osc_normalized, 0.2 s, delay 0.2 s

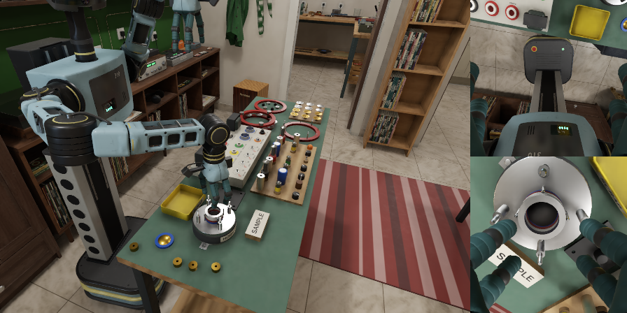R 543 -227 134, 0 0 -100, -63 78 0, 51, tips 18 -34 131, 19 34 131, -19 34 131, -19 -34 131. L 412 -1 510, 0 0 -100, 0 -100 0, 112, tips 19 66 131, 19 -66 131, -19 -66 131, -19 66 131. Base. Camera 702 -811 680, -14 82 -56, 98 19 3

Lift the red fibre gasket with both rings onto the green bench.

[0.003, 0.001, -0.001, 0.000, 0.000, 0.000, 0.07, 0.000, 0.000, 0.000, 0.000, 0.000, 0.000, 0.000, 0.000, 0.000, 0.000, 0.000, 0.000, 0.000, 0.000, 0.000, 0.000, 0.000, 0.000, -1.00, 0.000, 0.000, 0.000, 0.000, 0.000, 0.000, 0.000, 0.000, 0.000, 0.000, 0.000, 0.000, 0.000, 0.000, 0.000]
